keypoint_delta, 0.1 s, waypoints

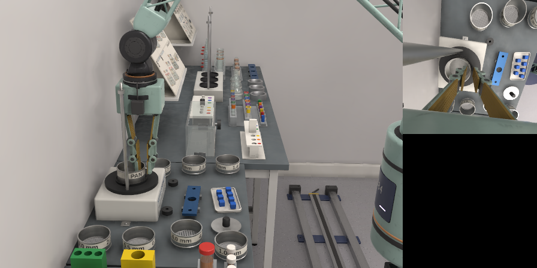R -160 576 1202, 0 100 0, 100 0 -4, 21. Camera 703, 0 37 93, 100 0 0

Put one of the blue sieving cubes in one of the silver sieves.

R501486500500500500500500500
